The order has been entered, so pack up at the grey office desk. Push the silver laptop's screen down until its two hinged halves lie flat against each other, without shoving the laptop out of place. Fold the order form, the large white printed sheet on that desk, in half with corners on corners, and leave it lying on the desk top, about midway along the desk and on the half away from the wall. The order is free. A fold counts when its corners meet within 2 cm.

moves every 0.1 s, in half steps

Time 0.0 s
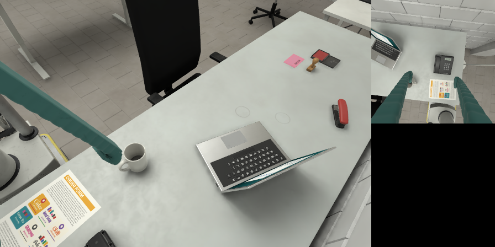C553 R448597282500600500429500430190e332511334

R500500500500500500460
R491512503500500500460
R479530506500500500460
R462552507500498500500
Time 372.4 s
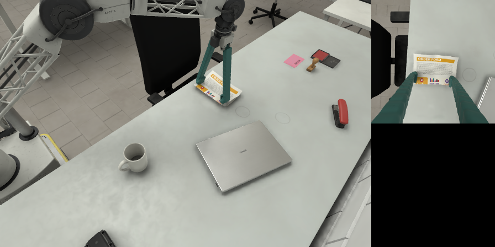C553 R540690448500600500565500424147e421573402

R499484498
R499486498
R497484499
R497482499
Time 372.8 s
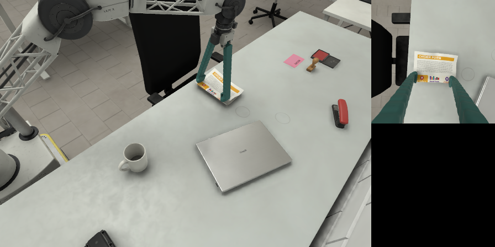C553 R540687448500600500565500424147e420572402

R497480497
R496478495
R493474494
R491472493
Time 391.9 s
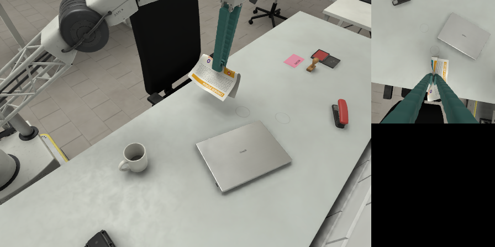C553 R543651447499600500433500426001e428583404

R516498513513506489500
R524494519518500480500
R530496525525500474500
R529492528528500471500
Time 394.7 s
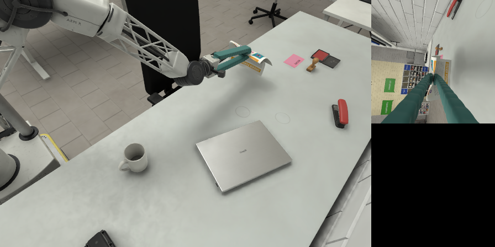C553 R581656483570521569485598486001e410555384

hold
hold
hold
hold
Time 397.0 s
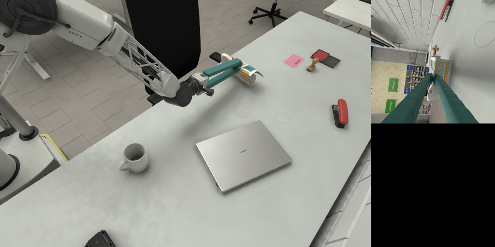C553 R571669473570518569487598488001e412556381

R466518466
R466518466498498501500
R467518467
R467518467497498503500
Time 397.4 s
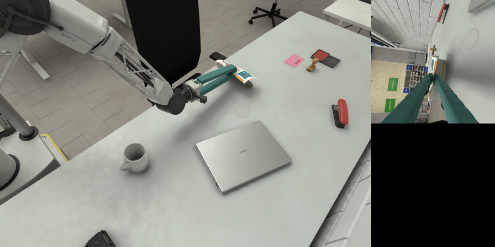C553 R564673466570518569487598487001e411554377

R467518467
R467518467497500503500
R469520467
R469518469497500503500
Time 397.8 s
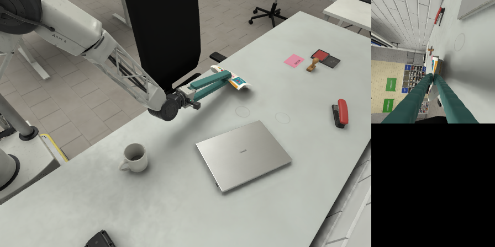C553 R558677460570520569486598486001e409552374

R473520472
R473518474
R473520474497498503500
R473518474
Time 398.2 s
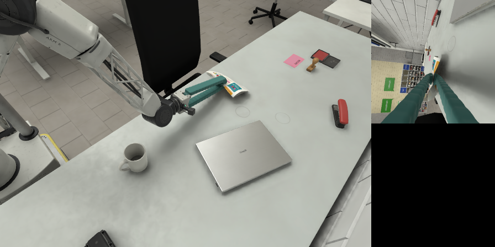C553 R551681453569523569484597484001e408551371

R476518475497500503500
R477516479497500503500
R480514482
R481512483497498503500
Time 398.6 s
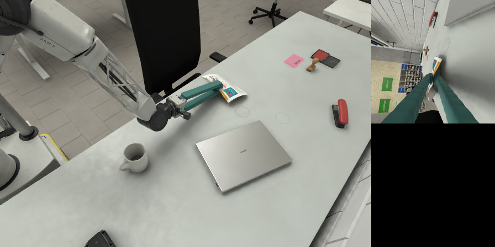C553 R547685449569524568482597483001e407550368

R484512485497498503500
R490506489499500503500
hold
hold
hold
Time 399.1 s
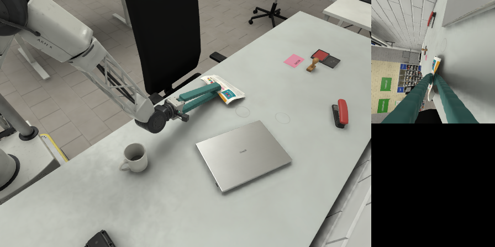C553 R545686447568526568481597482001e407549367

R500502500498500501510
R500504500500500500507
R500504500500500500500
R499506498
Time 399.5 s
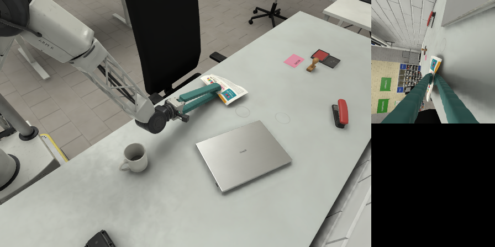C553 R545687447568526568481597482007e407549367

hold
R500502500
R500502500
hold
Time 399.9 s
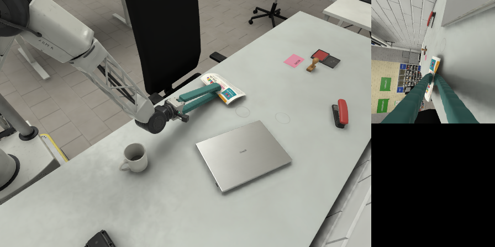C553 R545687447568526568481596482007e407549367

hold
hold
hold
hold
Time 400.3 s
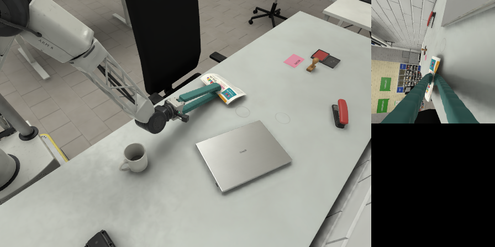C553 R545687447568526568481596482007e407549367

hold
hold
hold
hold
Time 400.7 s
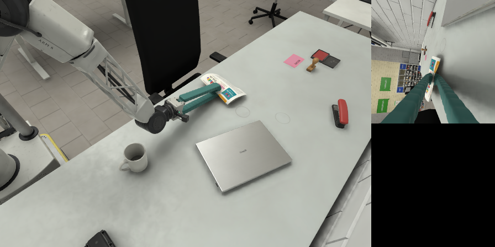C553 R545687447568526568481596482007e407549367

hold
hold
R500498500500500500508
R500492500498500501517
R503490501497500503500
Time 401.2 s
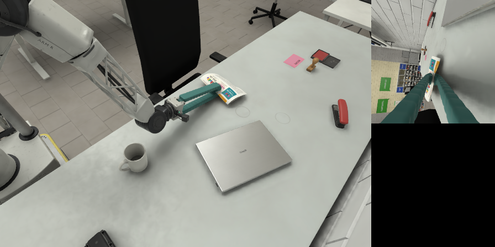C553 R545687447568526568481596482007e407549367

R503490501496500506527
R503492503492500507500
R504490505491500510526
R504492505488500513500
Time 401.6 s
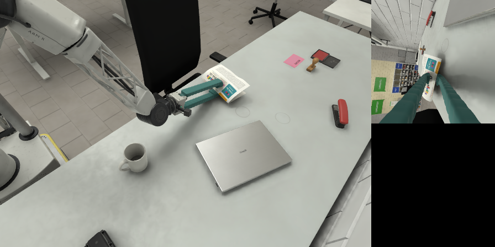C553 R546685448567532567477595478030e402545367

R505496507485500516523
R505498509481502518500
R505500509480502520519
R505502507481502518500
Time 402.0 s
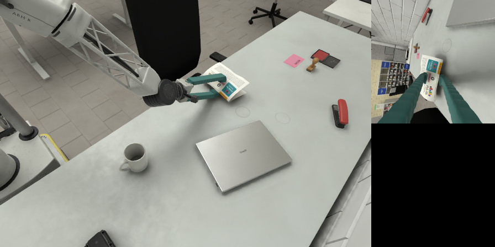C553 R548683450561549562465587465060e394539370

R505502507485502516500
R505502507486502514513
R507498508486502514500
R507498506488502513500
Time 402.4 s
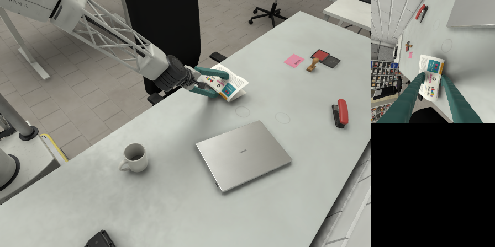C553 R549683452554563555455578456078e392538373

R507500506487500511510
R507496506487500511500
R507496506487500511500
R506498504488502513504
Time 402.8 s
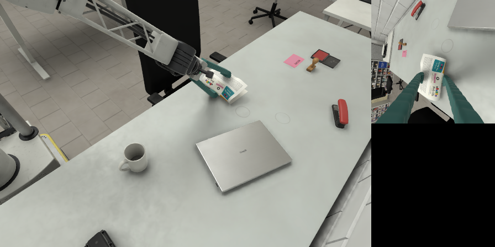C553 R550683453548572549449569449088e393539376

R503498503488500513500
R500498500485500512500
R495500491487500511500
R489502487492502507500
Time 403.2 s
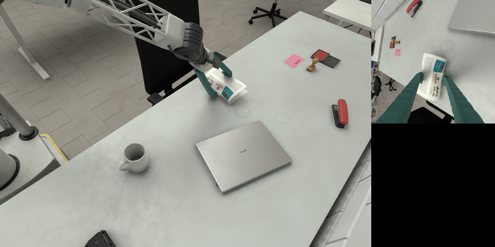C553 R550682453541581542443559443092e395541379

R484502480495502504500
R477496479495500504500
R479488478495500504500
R482478481495500504500
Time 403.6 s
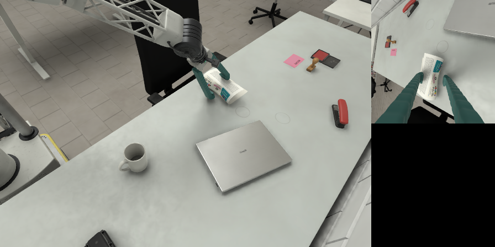C553 R547682449539583539441556441092e392539378

R486462486497500503500
R490452491498500505500
R494450496496500506500
R497458499
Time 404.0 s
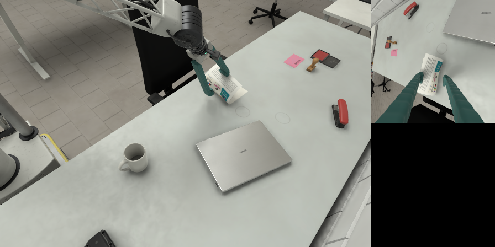C553 R544673446537585537439552440092e389537377

R500472500
R499490498498500501500
hold
R500498500
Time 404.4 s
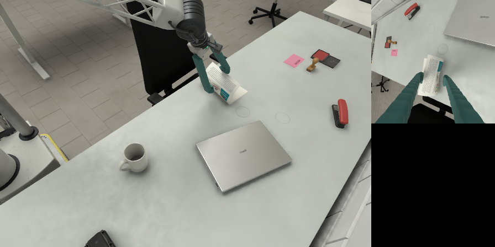C553 R544670446536586536439551439092e389537378

hold
hold
hold
hold
